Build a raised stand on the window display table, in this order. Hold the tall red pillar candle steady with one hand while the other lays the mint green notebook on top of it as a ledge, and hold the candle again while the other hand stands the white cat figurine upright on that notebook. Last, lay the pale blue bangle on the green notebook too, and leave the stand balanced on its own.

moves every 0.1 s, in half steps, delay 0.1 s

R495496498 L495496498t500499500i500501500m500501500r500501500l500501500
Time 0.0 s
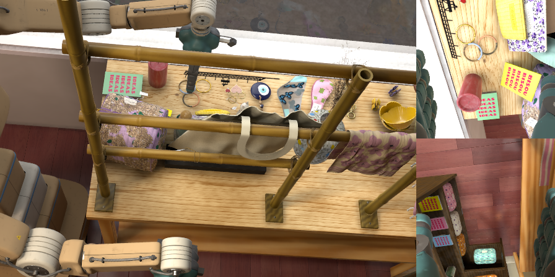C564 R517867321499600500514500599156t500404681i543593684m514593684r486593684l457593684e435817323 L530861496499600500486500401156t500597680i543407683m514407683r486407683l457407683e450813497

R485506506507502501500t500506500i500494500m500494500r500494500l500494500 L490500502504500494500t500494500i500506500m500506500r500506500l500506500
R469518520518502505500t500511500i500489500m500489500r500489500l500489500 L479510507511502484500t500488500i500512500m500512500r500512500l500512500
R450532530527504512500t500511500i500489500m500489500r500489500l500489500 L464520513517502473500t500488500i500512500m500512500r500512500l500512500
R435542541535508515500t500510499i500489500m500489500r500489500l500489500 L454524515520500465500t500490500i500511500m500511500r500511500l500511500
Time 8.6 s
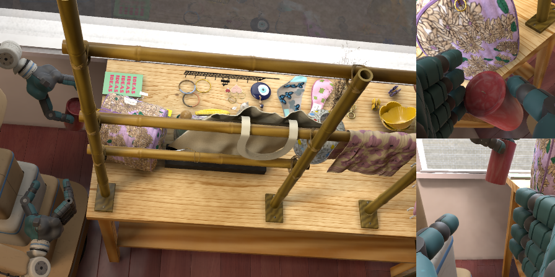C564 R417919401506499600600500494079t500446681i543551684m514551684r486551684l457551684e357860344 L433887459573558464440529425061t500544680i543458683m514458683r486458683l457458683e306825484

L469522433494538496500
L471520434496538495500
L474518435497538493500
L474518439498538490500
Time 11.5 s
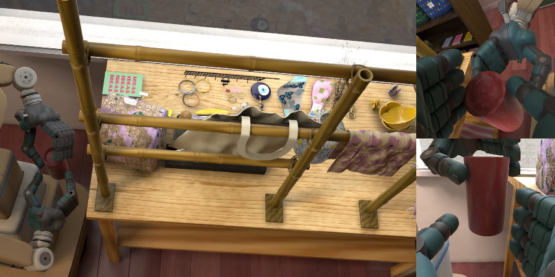C564 R418924411506499600600500494079t500446681i543551684m514551684r486551684l457551684e363860347 L417901422537540416411542481061t500544680i543458683m514458683r486458683l457458683e318840472

R501506539
R502502530
R500498515
hold
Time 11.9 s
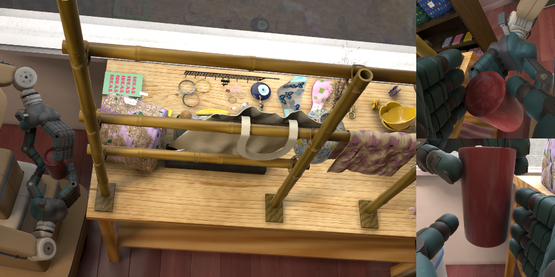C564 R418926419506499600600500494079t500446681i543551684m514551684r486551684l457551684e367860351 L417901422537539416411542480061t500544680i543458683m514458683r486458683l457458683e319840472

hold
R499498498
hold
Rt500503500i500497500m500497500r500497500l500497500
Rt500505500i500495500m500495500r500495500l500495500
hold
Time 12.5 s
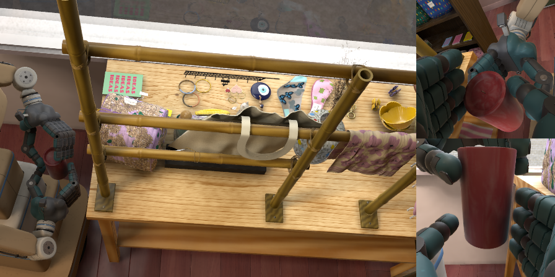C564 R418926419506499600600500494077t500447681i543550684m514550684r486550684l457550684e366860352 L417901422537539416411542480061t500544680i543458683m514458683r486458683l457458683e319840472

Rt500505500i500495500m500495500r500495500l500495500
Rt500505500i500495500m500495500r500495500l500495500
Rt500505500i500495500m500495500r500495500l500495500
Rt500505500i500495500m500495500r500499500l500495500
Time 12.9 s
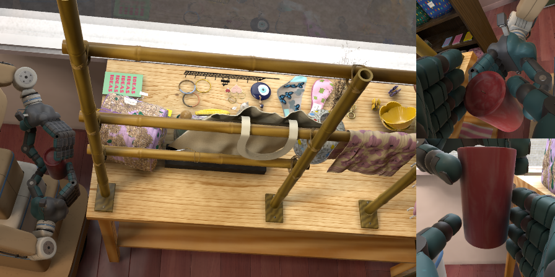C564 R418926419506499600600500494067t500452681i543544684m514544684r486544684l457544684e366860352 L417901422537539416411542480061t500544680i543458683m514458683r486458683l457458683e319840472

Rt500501500i500499500m500500499l500495500
Rm500501500r500501500l500495500
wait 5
Rt500505499i500497499m500497499r500497499l500497499
Rt500515497i500493499m500493499r500493499l500493499
Rt500524494i500490498m500490498r500490498l500490498
Rt500525494i500489498m500489498r500489498l500489498
Rt500525494i500488498m500488498r500488498l500488498
hold
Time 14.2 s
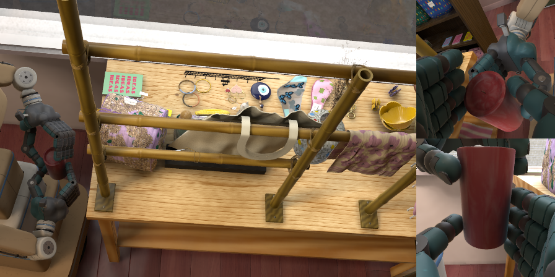C564 R418926419506499600600500494061t500456680i543542683m514542683r486542683l457542683e366860352 L417901422537539416411541480060t500544680i543459683m514459683r486459683l457459683e319840472

Ri500488498m500488498r500488498
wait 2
L497496499t500489498i500505499m500505499r500505499l500505499
Lt500499500i500499500m500499500r500499500l500499500
Lt500501500
Lt500501500i500498500m500498500r500498500l500498500
Lt500501500i500498500m500498500r500498500l500498500
Lt500502500i500497500m500497500r500497500l500497500
R497496499500500500500 Lt500508500i500492500m500492500r500491500l500492500
Lt500509500r500492500
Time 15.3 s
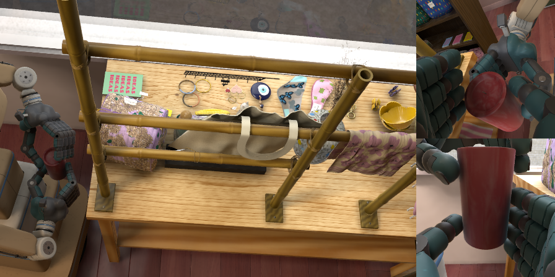C564 R418926419506500600600500494061t500456680i543542683m514542683r486542683l457542683e366860352 L416901422537539416411542480066t500548680i543456683m514456683r486456683l457456683e318840472

hold
R500494500 Lt500503500
hold
hold
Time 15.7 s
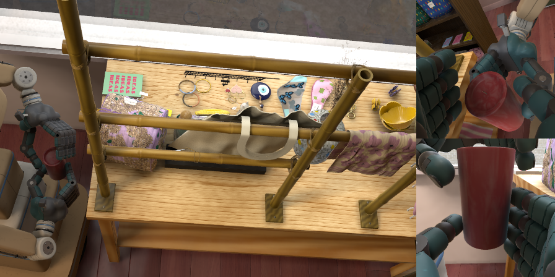C564 R418926419506500600600500494061t500456680i543542683m514542683r486542683l457542683e366860352 L416901422537539416411542481080t500555680i543449683m514449683r486449683l457449683e318840472

hold
hold
L493476509t500505500i500494500m500494500r500494500l500494500
L492456521502502499500t500511500i500489500m500489500r500489500l500489500
L495452533512508497500i500489500m500489500r500489500l500489500
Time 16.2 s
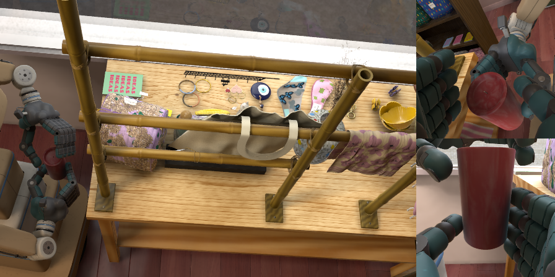C564 R418926419506500600600500494061t500456680i543542683m514542683r486542683l457542683e366860352 L416897425537540416411542481088t500558680i543444683m514444683r486444683l457444683e317838476

L501462539521514498500
L507476543528516499500t500505500
L513490545530518498500
L516498547532518497500
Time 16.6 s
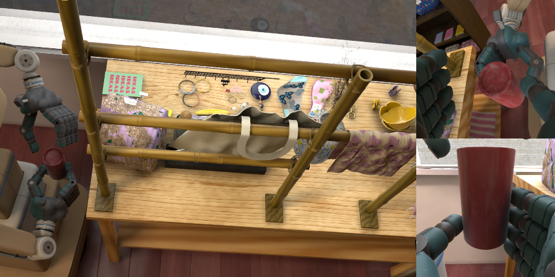C564 R418926419506500600600500494061t500456680i543542683m514542683r486542683l457542683e366860352 L417892434527555421410545500102t500565680i543437683m514437683r486437683l457437683e320836492

L518504551532516499500
L519508555533514501500
R499498498501500502500 L519510559533514501500
R499498498502500504500 L521512563534516503500
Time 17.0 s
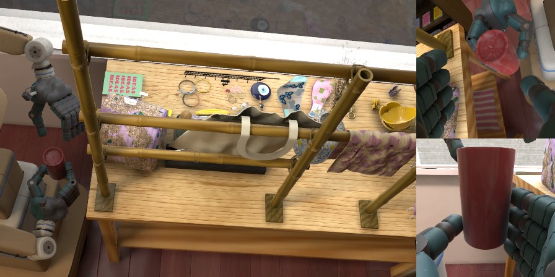C564 R418926419506500600600500494061t500456680i543542683m514542683r486542683l457542683e366860352 L421894445519571432411542519103t500566680i543437683m514437683r486437683l457437683e328835504

R499496498502500506500 L522512567535516505500
R499496498504500505500 L525512574535514505500
R499496498504500505500 L527512578533514505500
R499496498502500506500 L530510581533516505500
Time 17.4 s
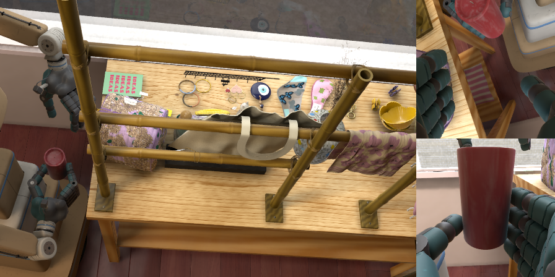C564 R418926419506498600600505494061t500456680i543542683m514542683r486542683l457542683e369860351 L427898463508588452414530541103t500566680i543437683m514437683r486437683l457437683e344832520

R499496498502500506500 L533508582533518505500
R499496498502500506500 L536506578530522504500
L540504572527526502500
L543500564522530499500
